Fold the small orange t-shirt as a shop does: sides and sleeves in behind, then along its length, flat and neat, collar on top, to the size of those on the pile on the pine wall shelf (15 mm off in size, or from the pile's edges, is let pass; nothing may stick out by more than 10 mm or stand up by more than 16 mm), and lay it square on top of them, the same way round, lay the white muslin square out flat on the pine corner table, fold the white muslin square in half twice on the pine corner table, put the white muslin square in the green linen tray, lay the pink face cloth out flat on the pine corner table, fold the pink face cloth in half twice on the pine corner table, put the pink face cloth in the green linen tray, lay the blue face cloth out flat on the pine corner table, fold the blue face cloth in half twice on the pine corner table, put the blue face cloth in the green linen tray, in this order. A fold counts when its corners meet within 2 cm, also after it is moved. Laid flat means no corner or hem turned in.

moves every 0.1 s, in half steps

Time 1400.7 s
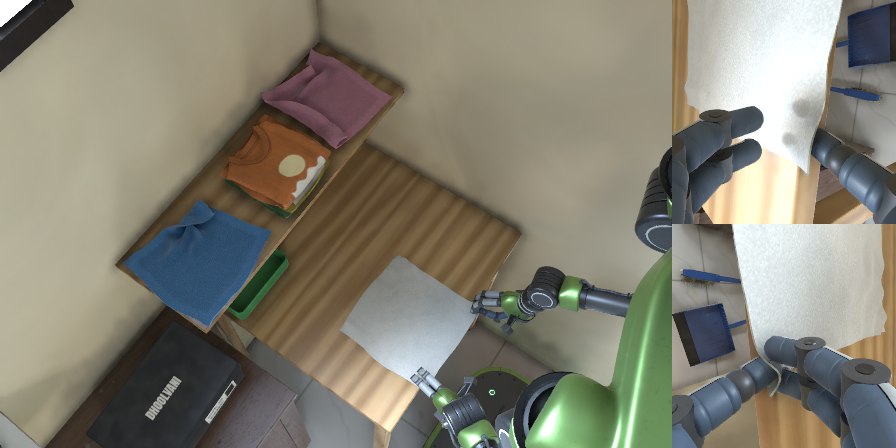C564 R568924397425562522448423537000t500489642i512497644m488498644e671837359 L532923349455562564553577463026t500522645i512479647m488479647e579840248

L500486500
L500488500
L500492500
hold
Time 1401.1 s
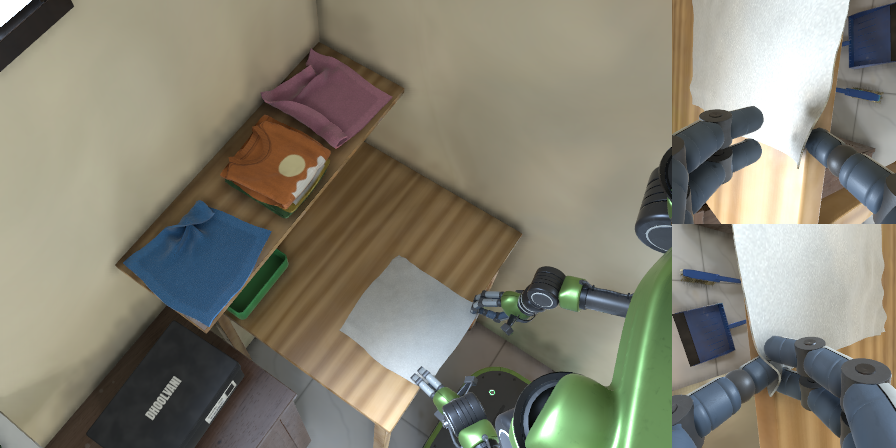C564 R568924397425562522448423537000t500489642i512497644m488498644e671837359 L532921349455562564553577463026t500522645i512479647m488479647e579839247

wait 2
Lt500496500i500505500m500505500
L502502499
L504504499t500495500i500506500m500506500
L505506496t500495500i500506500m500506500
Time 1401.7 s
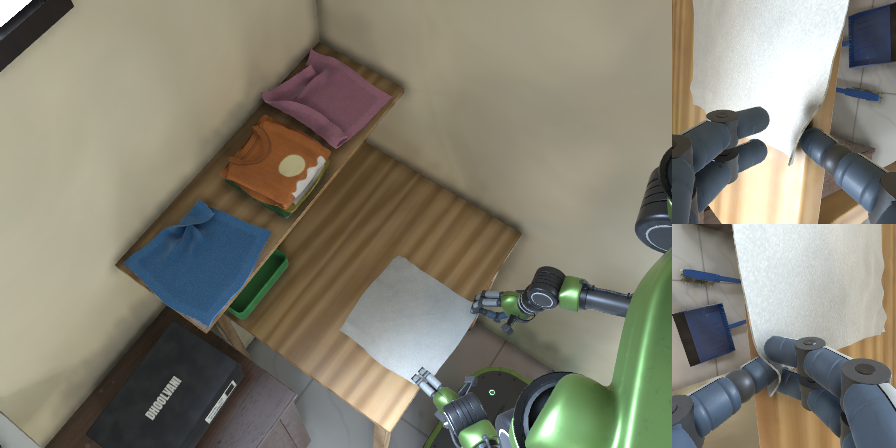C564 R568924397425562522448423537000t500489642i512497644m488498644e671837359 L532922349455562564553577463018t500519645i512483647m488483647e579839247

L505506496t500495500i500506500m500506500
L505506496t500495500i500506500m500506500
L504508499t500495500i500506500m500506500
L504508499t500495500i500506500m500506500
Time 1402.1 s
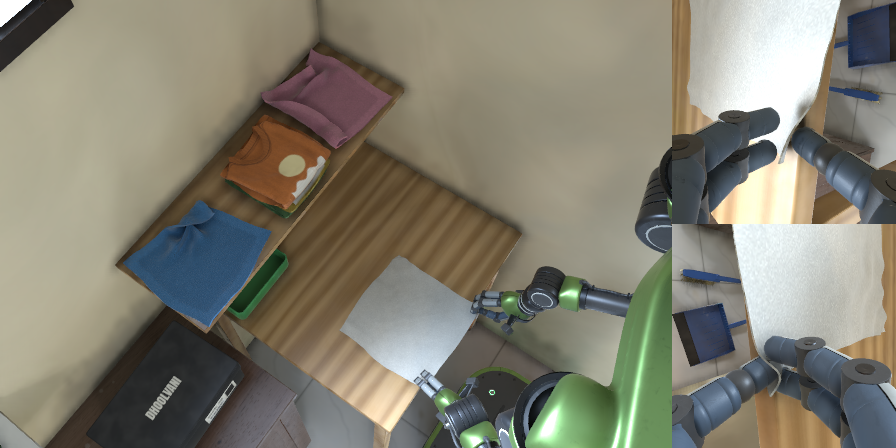C564 R568924397425562522448423537000t500489642i512497644m488498644e671837359 L533922348455562564553577463006t500513645i512489647m488489647e579839247

L504508499t500495500i500506499m500506499
L505506496t500495500i500506499m500506499
Lt500501500i500506500m500506500
hold
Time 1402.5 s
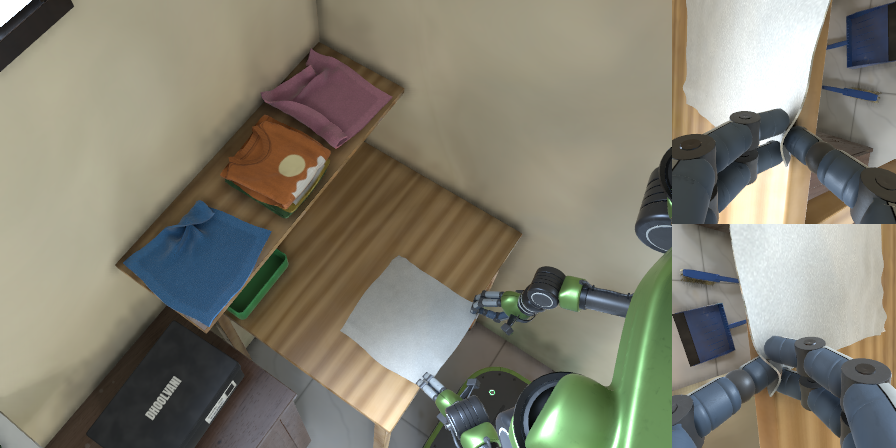C564 R568924397425562522448423537000t500489642i512497644m488498644e671837359 L534924348455562564553577463000t500509646i512495647m488494647e578839246

Lt500498499i500501499m500501499
Lt500485494i500508495m500509495
Lt500474486i500516490m500518489
Lt500468479i500523486m500524485
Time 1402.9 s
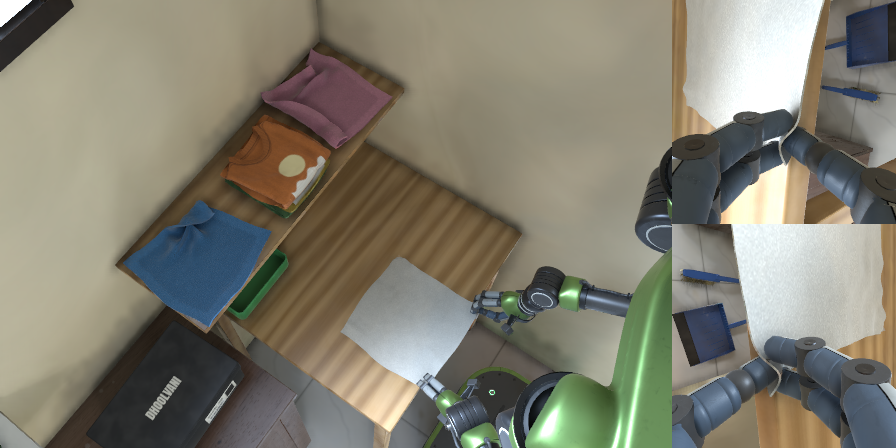C564 R568924397425562522448423537000t500489642i512497644m488498644e671837359 L534924348455562564553577463000t500507645i512497646m488496646e578839246

Lt500471481
Lm500522487
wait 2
R499500503 L497496503
R495494504 L493492504499500498500
R493490504497500499500 L492486507
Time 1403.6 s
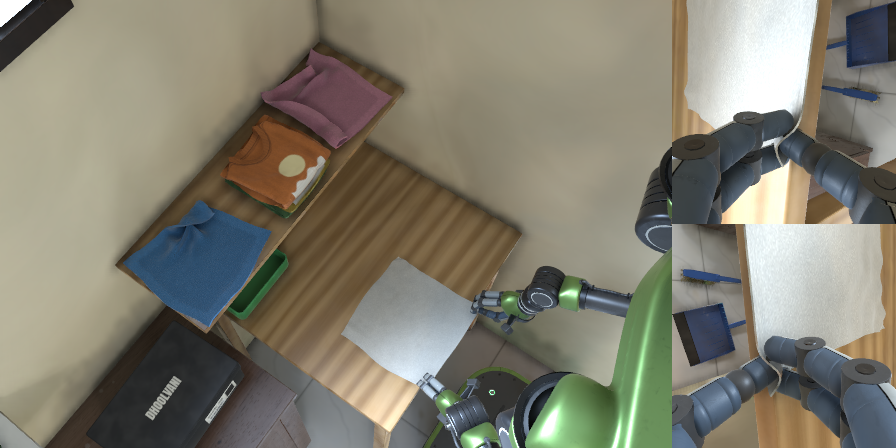C564 R568924397425562522447423537000t500489642i512497644m488498644e671837359 L534923348455562564553577463000t500505644i512497646m488497645e578839246

R492486507497500497500 L490484508497500497500
R490484508 L490484508
R486484509497500497500 L488484508497500497500
R485484511 L486484509
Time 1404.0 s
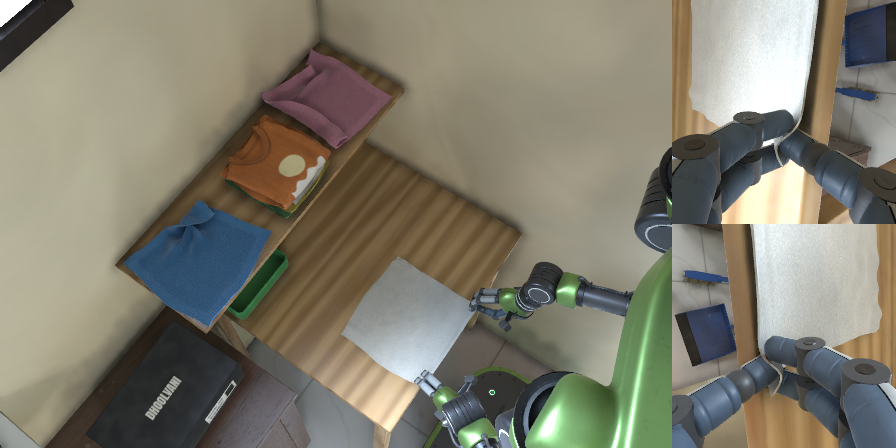C564 R567921398426564521446425538000t500489642i512497644m488497644e669838358 L532921349456564563554575462000t500505644i512497646m488497645e580840248

R483482512499500496500 L484484510499500496500
R483480512499500496500 L483482512499500496500
R481480513496500495500 L481480513496500495500
R480478515496500495500 L480478515496500495500
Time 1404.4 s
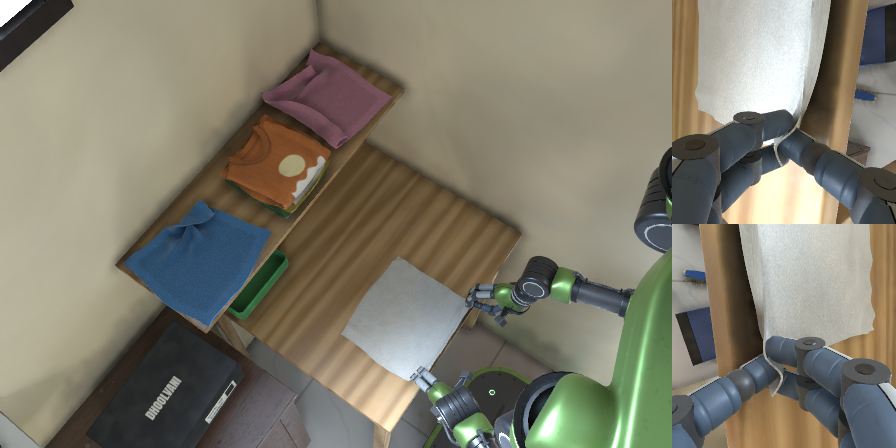C564 R564919399427565520445426539000t500489642i512497644m488497644e667839359 L530918351457565562555574461000t500505644i512497646m488497645e581841251

R476476517496500495500 L478478516496500495500
R475474519496500495500 L474476517496500495500
R475474519496500493500 L473476520496500495500
R471472520496500493500t500522488 L473474520496500493500
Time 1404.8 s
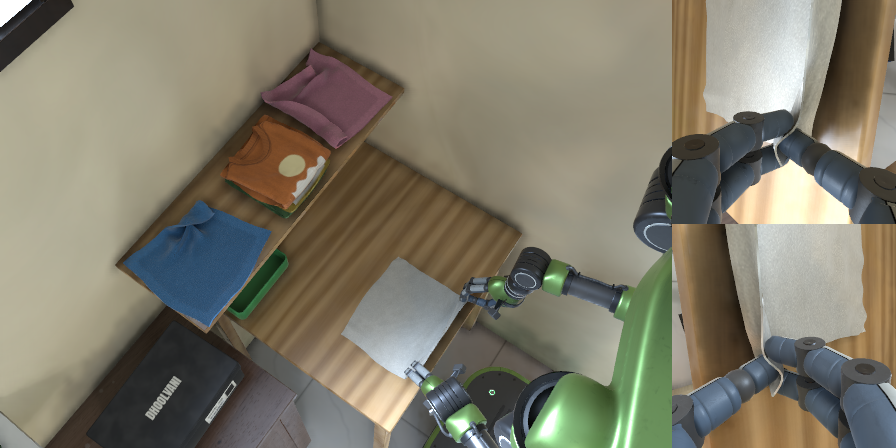C564 R560915402429568519443429541000t500489642i512497644m488497644e663842360 L526915353459568561558571460000t500505644i512497646m488497645e582843256

R469470521496500493500 L471472520496500493500
R467468522496500493500 L469470521494500494500
R467468522495500491500 L465468522494500494500
R466466524493500492500 L466466524493500492500
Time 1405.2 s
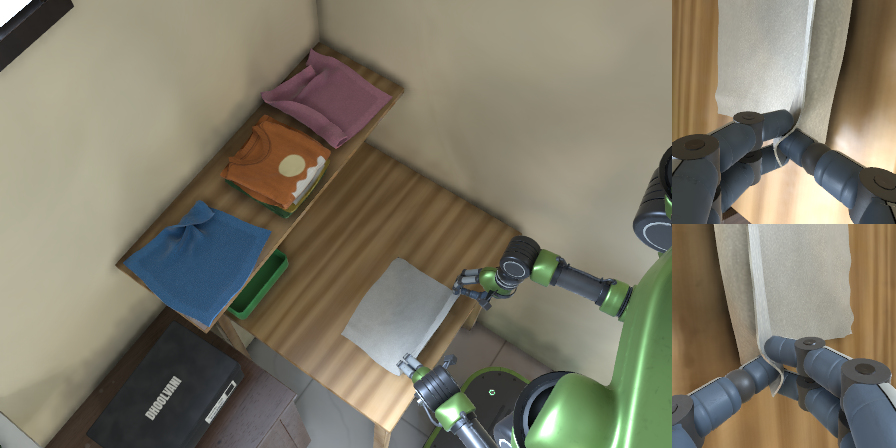C564 R555910406432571517440432542000t500489642i512497644m488497644e657844362 L521910357462571559560568457000t500505644i512497646m488497645e581845262

R466464524493500492500 L464464525495500491500
R465462527493500492500 L464464525495500491500
R463462527495500491500 L464464525495500491500
R462466526495500491500 L462468526493500492500
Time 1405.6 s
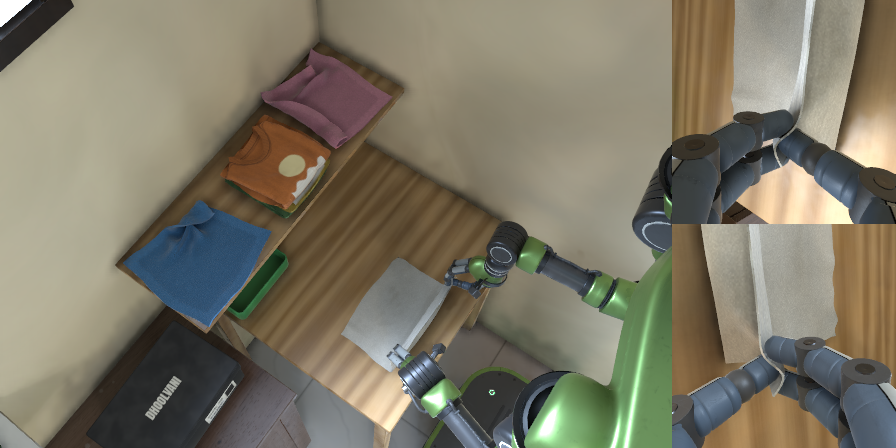C564 R550905410435575514437437545000t500489642i512497644m488497644e649848366 L516905361465575557563563455000t500505644i512497646m488497645e577848269

R462470526495500491500 L462474526493500492500
R462482526493500492500 L462486526493500492500
R462494526493500492500 L464498525493500492500
R464508525493500492500 L466510524493500492500
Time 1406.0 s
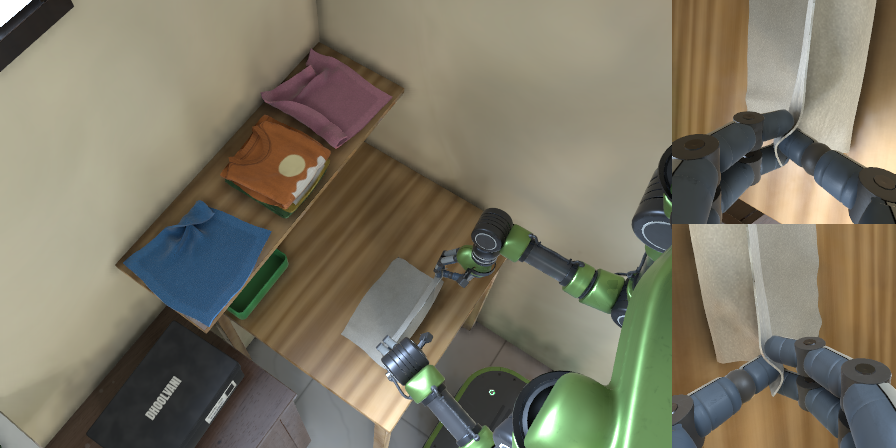C564 R544901414439578512434441547000t500489642i512497644m488497644e640850371 L510902365469578554566559453000t500505644i512497646m488497646e572850277

R466518524495500491500 L468520524495500491500
R466526524495500491500 L467528522495500491500
R468532524495500491500 L469532521495500491500
R469534521495500491500 L471532520493500492500
